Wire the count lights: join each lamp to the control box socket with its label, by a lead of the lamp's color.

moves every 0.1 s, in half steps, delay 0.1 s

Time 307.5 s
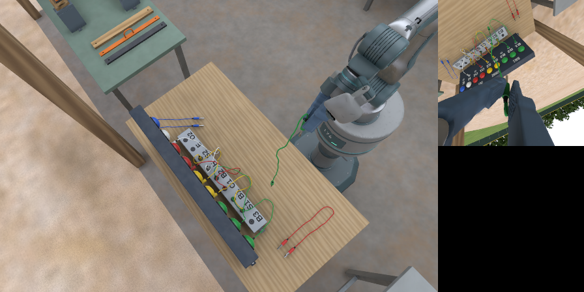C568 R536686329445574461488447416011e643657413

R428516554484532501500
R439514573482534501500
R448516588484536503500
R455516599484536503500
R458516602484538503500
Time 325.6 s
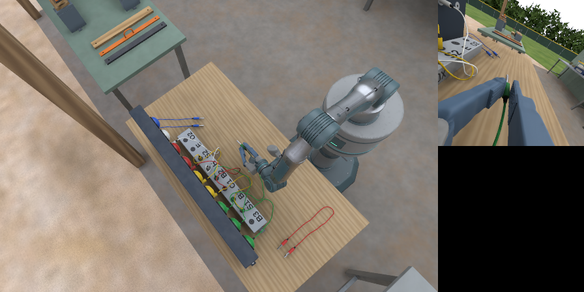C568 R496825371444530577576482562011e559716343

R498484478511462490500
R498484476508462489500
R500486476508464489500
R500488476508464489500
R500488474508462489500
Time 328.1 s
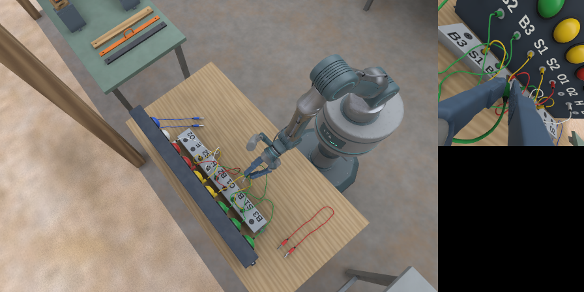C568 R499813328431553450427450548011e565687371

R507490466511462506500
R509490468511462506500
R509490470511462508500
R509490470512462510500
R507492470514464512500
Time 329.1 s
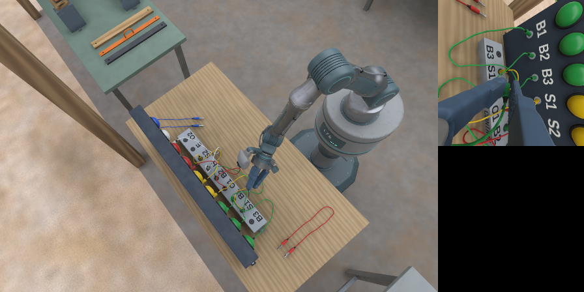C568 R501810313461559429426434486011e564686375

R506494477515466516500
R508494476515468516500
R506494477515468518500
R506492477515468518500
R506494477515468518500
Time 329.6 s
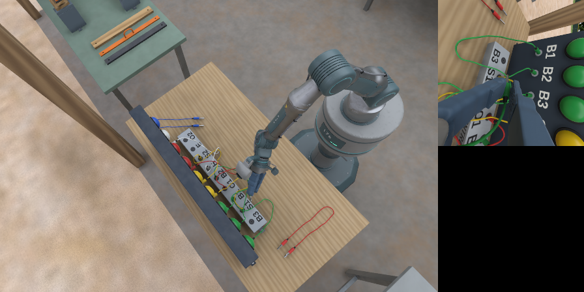C568 R503809306475564428448428454011e565686373

R506494477515468518500
R507496479515468520500
R507496479515470520500
R507494479515470520500
R507494479518470521500
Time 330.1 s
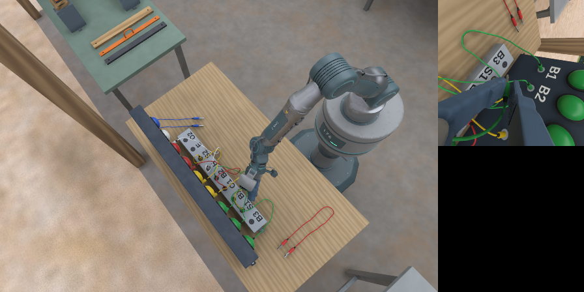C568 R504808300484571431476430433011e566686370

R505494481516470522500
R505496479516470522500
R505498481516470522500
R505496479516470522500
R505496481516470522500
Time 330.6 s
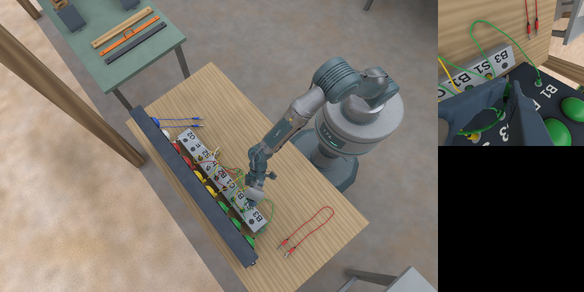C568 R504808295487578439509439421011e568686366

R503496481516470522500
R505498481516470522500
R503498481516472522500
R505500479516472522500
R505500479516470524500
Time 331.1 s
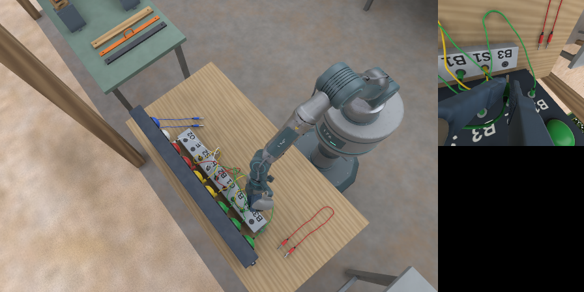C568 R505808290487584447541456420011e570687362

R505502479514470524500
R505504479514470522500
R502510477516470522500
R503512479515472520500
R502508488508482513500
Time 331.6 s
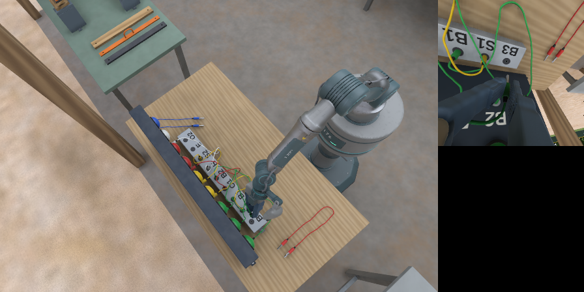C568 R505810284483588455569477431011e572689356

hold
R502498502
hold
R502502502502500502500
R502518498507492505500
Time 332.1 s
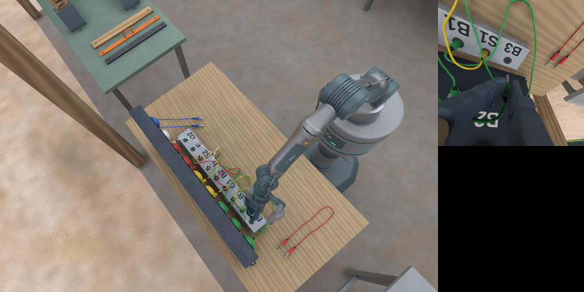C568 R505811282482588456573481434011e572690355

R503534495510484509500
R501546496509486507500
R502542500507492503500
R502530502
R502518502
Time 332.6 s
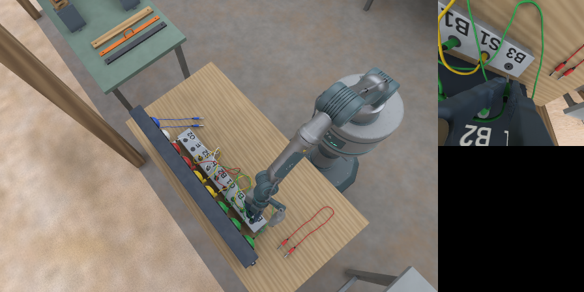C568 R505821281483590460579489440011e569696351

R502508502
hold
R502500502
hold
hold
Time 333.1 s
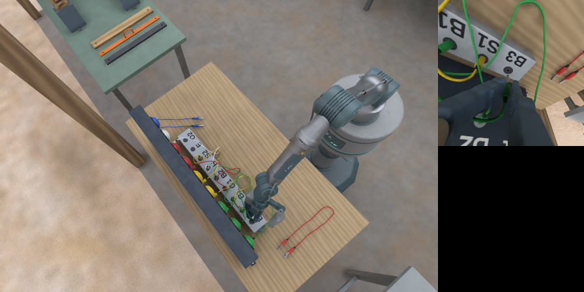C568 R506823281483590460579489440011e568697351

hold
R502506502505500503500
R502514502507500505500
R502516502505500505500
R502512502
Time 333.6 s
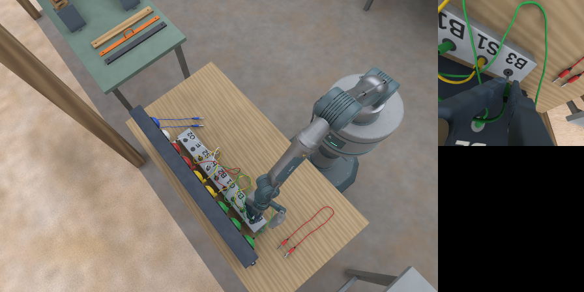C568 R506825281481591463580492440011e568697349

R502508502
R502508502
R500510502
R500510502
hold
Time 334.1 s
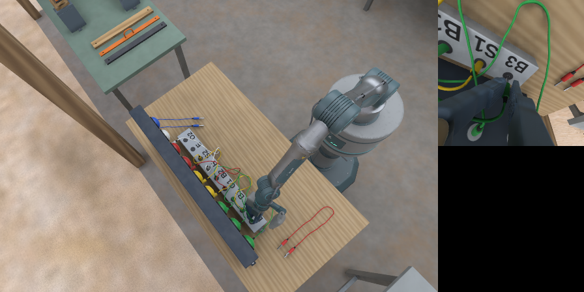C568 R506829281480591463580493440011e567700348

R503500504
hold
hold
R502506502
R502514502500500498500
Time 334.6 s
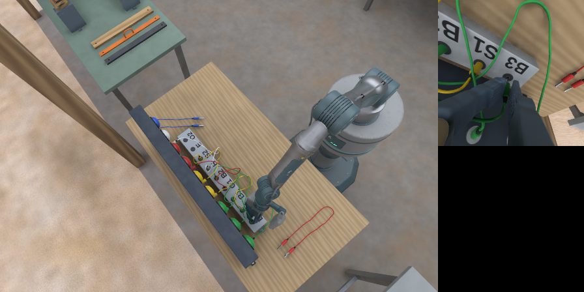C568 R506829281480591463580493440011e567700348

R502518502
R500518502502500498500
R502520502
R503524504
R503524504
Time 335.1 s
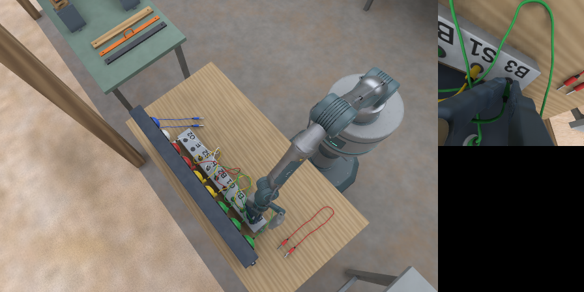C568 R506833281481591463580493440011e566703347

R503518504
R503514504
R503518504
R503520504
R503524504
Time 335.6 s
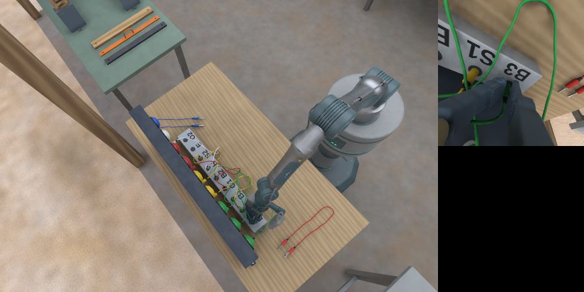C568 R506834281480591463580493440011e565704346

R503524504503500495500
hold
hold
hold
R505526503504500497500
R505528503
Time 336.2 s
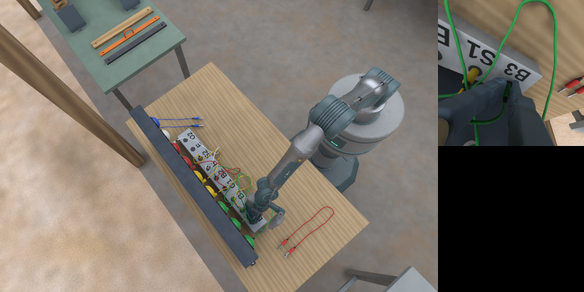C568 R506834281480591463580493440011e565704346

R505528503503500495500
R505530503501500492500
hold
R505530503505502495500
hold
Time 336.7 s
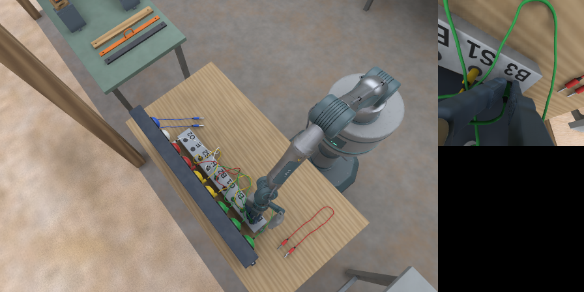C568 R505834281481591462580492441010e565704346

hold
hold
R505516503502500498500
R502504502500500500500
R502498502
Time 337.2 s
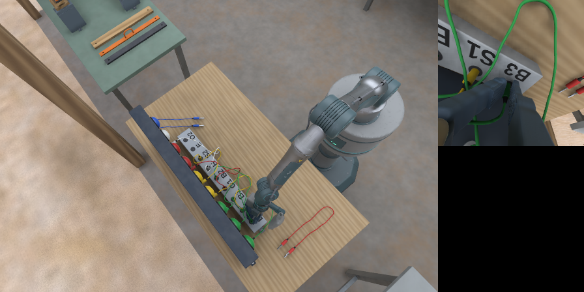C568 R505834281480591463580493440011e565704346

R502494502
hold
hold
hold
R502494502498500500512
hold
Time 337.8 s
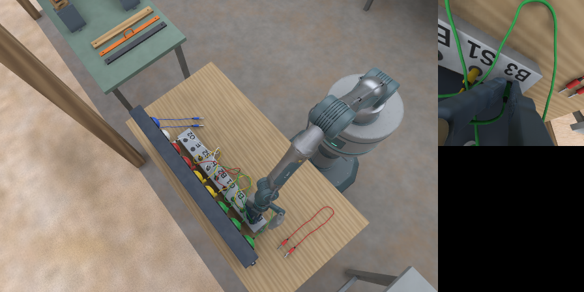C568 R505834281480591464580493440011e566703346

hold
hold
R505492503
R509482507
R512464514500498502500
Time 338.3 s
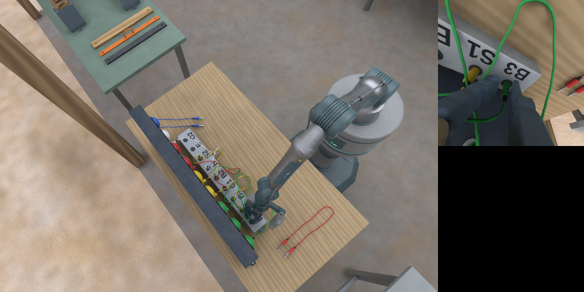C568 R506833281480591463580493440023e567701347

R516446524501496506500
R514438524502490512500
R514446522505480519500
R510458514508474525500
R512466510508472527500
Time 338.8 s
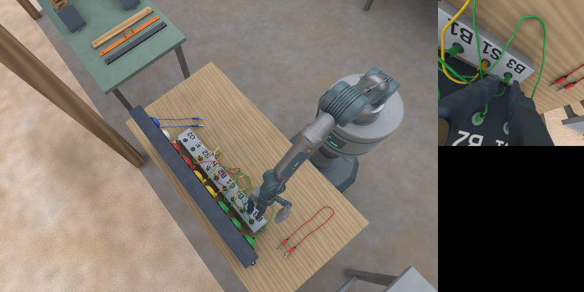C568 R509820286474589463586503448023e574690352

R513470504510472527500
R516476501510472527500
R518480497510472525500
R517488495508476521500
R515490495507478517500
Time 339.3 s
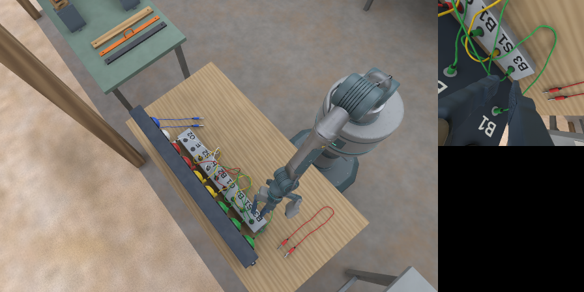C568 R513814286463585462592527472023e580685353

R517494493509478517500
R518494489511476520500
R520494485514474524500
R522494484514472524500
R522496484514472524500
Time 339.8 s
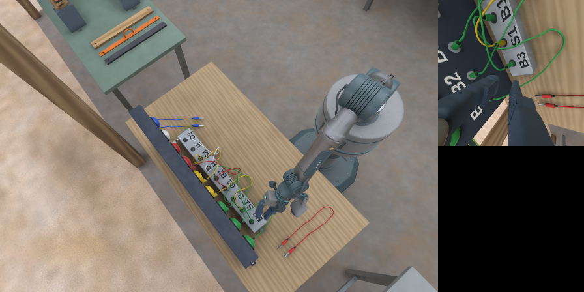C568 R517813283456581461589546496023e584684350

R519498483514472524500
R519500483514472524500
R519500483514470524500
R519500483516472526500
R519500483516472526500
